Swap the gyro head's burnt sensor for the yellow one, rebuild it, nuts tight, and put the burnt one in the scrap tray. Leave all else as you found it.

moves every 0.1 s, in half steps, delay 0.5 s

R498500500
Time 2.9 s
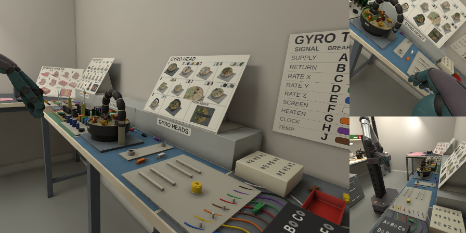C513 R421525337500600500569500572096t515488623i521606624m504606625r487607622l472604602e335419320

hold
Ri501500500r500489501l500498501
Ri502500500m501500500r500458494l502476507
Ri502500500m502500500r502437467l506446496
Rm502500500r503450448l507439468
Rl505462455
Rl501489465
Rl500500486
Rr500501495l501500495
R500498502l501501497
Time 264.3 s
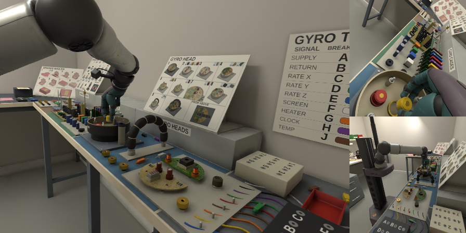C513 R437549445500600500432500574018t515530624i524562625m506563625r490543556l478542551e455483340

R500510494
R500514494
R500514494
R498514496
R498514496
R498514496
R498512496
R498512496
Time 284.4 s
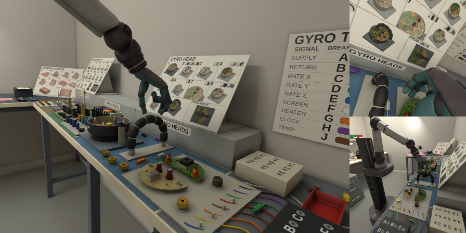C513 R487532405499600501596501526038t515521624i523573626m506574626r490541566l478539560e406437339

R539558467496552500500
hold
hold
R498500498
hold
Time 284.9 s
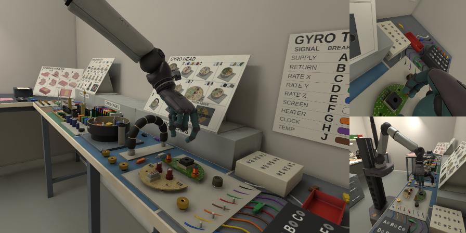C513 R510548388499600501579501439038t515521624i523573626m506574626r490541566l478539560e422448356

hold
hold
R498500500
hold
hold
hold
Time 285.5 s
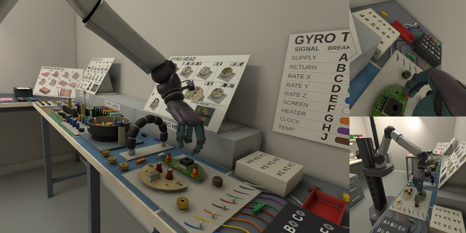C513 R513553385499600500568500427038t515521624i523573626m506574626r490541566l478539560e429455361

R500518498
R500536498
R500544498
R500536498502498498500
R500530498
R500524498
R500516500500500500500
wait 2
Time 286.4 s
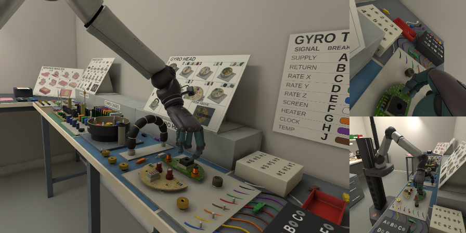C513 R514558385499600499568500427038t515521624i523573626m506574626r490541566l478539560e431457363

Rt500506500i500494500m500495500
hold
Ri500494500m500494500
Rt500499500i500499500m500494500
Rt501502499i500498499m500499499
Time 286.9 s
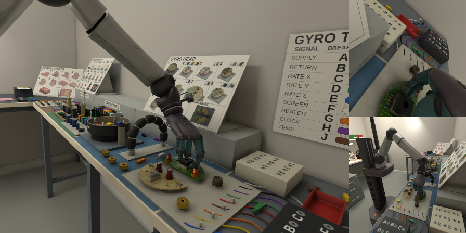C513 R514564385500600500569500427038t515521624i523573626m506574626r490541566l478539560e432459364

R498500498t501507499i500496499m500498499r500500499l501500499
Rt501510498i500496499r500500497l501500497
Rm500498499
Ri499496499m500497499r500500497l500500497
Rt500510498i499495499m500496499r500500497l500500497
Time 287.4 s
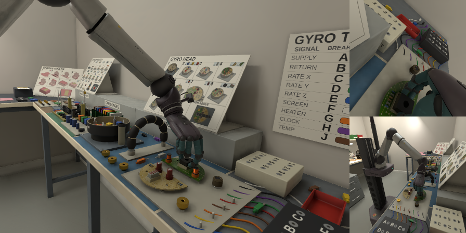C513 R514563385500600500569500427029t515523625i524568626m506567626r490541566l478539560e432459364

Rt501511498i499494499
Rm500496499r500500497l501501498
R498498498t501512497i499494499l501501498
R498490498r500501497
R498480498l500501498
R500472500
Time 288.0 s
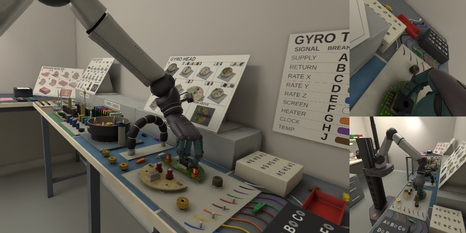C513 R514563385500600500569500427026t515526624i524567625m507567625r490540562l479539556e432459364

R500470500i500493498m499495498r500501498
R500478500
Rr500501499l500501499
hold
hold
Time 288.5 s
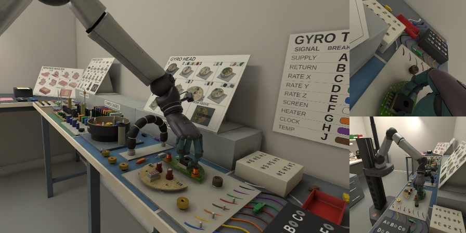C513 R514562384500600500568500427026t515527624i523567626m507567625r490541558l479540553e432459364

R494464500e492488488
R486430506500496500500e475472481
R465398525500482500500e451448471
R441386544500468500500e431438470
R422384562500458500500e419434468
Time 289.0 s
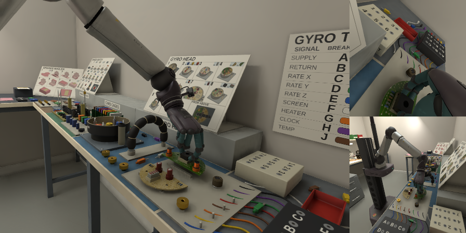C513 R514559385500600500569500427026t515526624i524567625m506567625r490542556l478542551e431457363

R412390571500454500500e415440466
R400414579500446500500e419448468
R389444587500440500500e425456472
R381472594500434500500e433466476
R377488598500432500500e443474480
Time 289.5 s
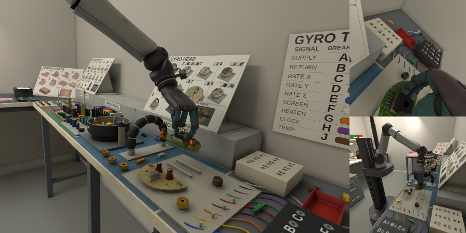C513 R507542390500600500577500436026t515526624i524567625m506567625r490542556l478542551e423450359

R375496598500432502500
R375498598500432502500
R375504598500432502500
R377510598500432500500
R377522598500434500500
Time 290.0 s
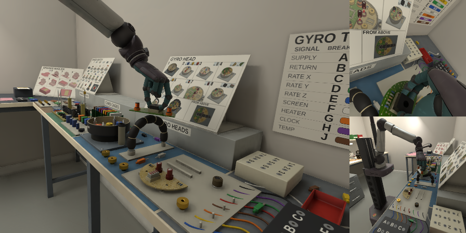C513 R484527409500600500597500474025t515526624i524567625m506567625r490542556l478542551e406438352

R379532596502434500500
R381538594502436502500e515510526
R387544587502438502500e523514531
R414554567500452502500
R443562544502468500500
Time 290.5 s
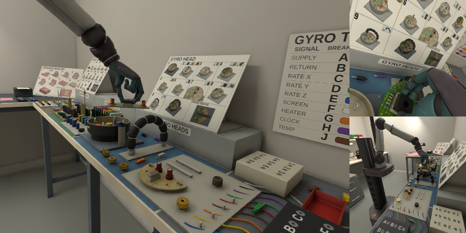C513 R457529431500600499597500525025t515526624i524567625m506567625r490542556l478542551e397435350

R473548519
Ri498493498m500496499r499501499
hold
hold
R502498498
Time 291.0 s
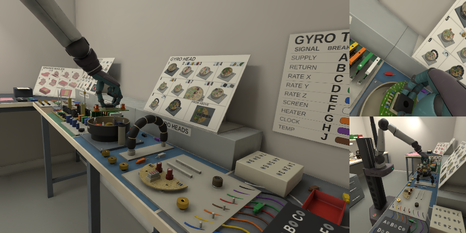C513 R434538450500600499576500564025t515526624i524567625m506567625r490542556l478542551e400437356

hold
hold
R500502496
R500508496500498500500
R500512496
R502514496
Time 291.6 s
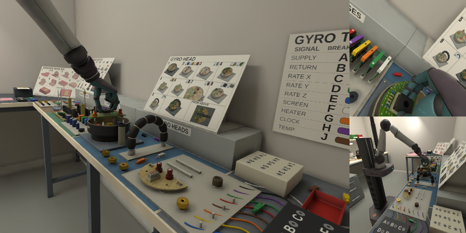C513 R432543451500600500574500567026t515526624i523567625m506567625r489543556l478542551e401439360

R500512496
R500512498
hold
hold
R498510496
hold
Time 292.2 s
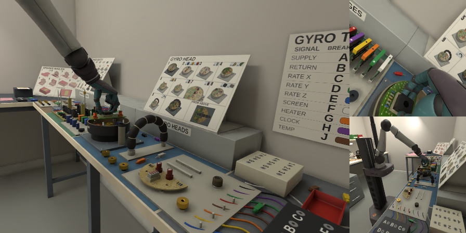C513 R432545451500600500573500568026t515526624i523567625m506567625r489543556l478542551e401439361

hold
R498504496
R498498496
R498490496
R498486498
R500486498
R500490498
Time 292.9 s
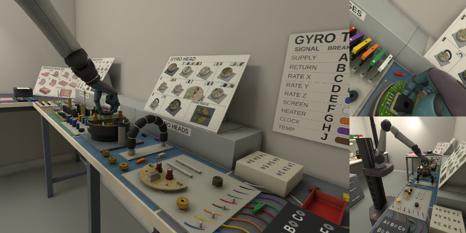C513 R432546451501600501573499568026t514525624i523566625m506566625r489543556l478542551e401439361

hold
hold
hold
hold
Rt500512497i500494498m500497499
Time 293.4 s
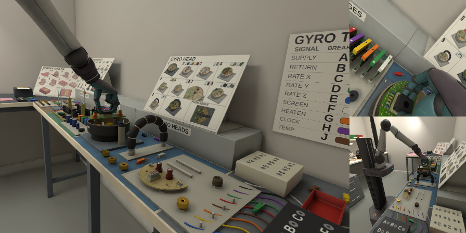C513 R432544451500600500573500568026t514526624i523566625m506567625r489543556l478542551e401439360

R502496496
hold
hold
R500498496
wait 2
R498500498500506500500
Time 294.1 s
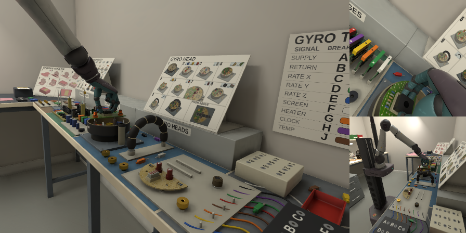C513 R432544451500600500573500568026t514526624i523566625m506567625r489543556l478542551e401439360

R498502498500512500500t503511498m500496499
R496502498
R498500498
hold
hold
hold
